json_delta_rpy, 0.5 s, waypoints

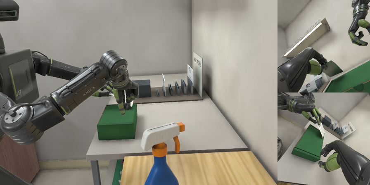R 536 -160 955, 1 8 -100, 19 98 8, 21, tips 15 29 125, 24 65 125, 6 65 125, -10 40 66, -21 39 60. L 465 42 959, 94 -1 -35, -35 0 -94, 0, tips 15 -42 124, 24 -52 126, 6 -54 125, -10 -43 56, -22 -42 50. Base. Camera 632 -1008 1272, -4 96 -29, 100 3 -7

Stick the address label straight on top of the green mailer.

{"right": {"position": {"x": -0.1, "y": -0.4, "z": -0.3}, "grip": 0.21, "thumb": {"thumb_x": -0.1, "thumb_y": 0.1, "thumb_z": 0.0}, "index": {"index_x": 0.2, "index_y": -0.3, "index_z": 0.2}, "middle": {"middle_x": 0.0, "middle_y": -0.3, "middle_z": 0.2}, "ring": {"ring_x": -0.1, "ring_y": 0.0, "ring_z": -0.5}, "little": {"little_x": 0.2, "little_y": 0.0, "little_z": 0.1}}, "left": {"position": {"x": -17.1, "y": -65.8, "z": -25.5}, "rotation": {"roll": -0.4, "pitch": -5.3, "yaw": -0.2}, "thumb": {"thumb_x": 2.1, "thumb_y": -15.9, "thumb_z": -6.3}, "index": {"index_x": -2.9, "index_y": 8.7, "index_z": -3.7}, "middle": {"middle_x": -0.7, "middle_y": 7.1, "middle_z": -3.4}, "ring": {"ring_x": -0.1, "ring_y": -0.2, "ring_z": -0.1}, "little": {"little_x": 0.5, "little_y": 0.4, "little_z": 0.3}}, "base": {"forward": 0.0, "left": -0.1, "turn_left": 0.0}}
